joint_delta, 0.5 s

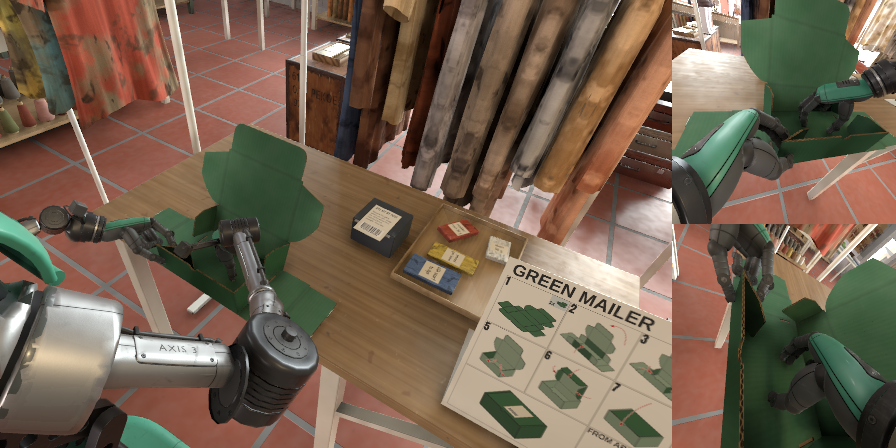R joints 46 37 -71 90 59 -42 -8, 467 -49 17, 1 0 -100, 56 83 1, 51, tips 15 12 124, 23 78 125, 6 78 125, -10 41 64, -22 40 58. L joints -15 14 -8 108 56 -41 8, 399 68 44, 4 -76 -64, -100 -1 -6, 14, tips 15 -33 123, 24 -62 125, 6 -63 124, -10 -41 61, -22 -40 55. Torso joints 342. Base. Camera 26 -529 714, 68 32 -66, 49 -87 7

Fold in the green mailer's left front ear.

R495493493483501504491498t500503500i501501500m500501500r500500499l500500500 L507502493499496482509486t500487496i499506499m500506499r500500500l500500500
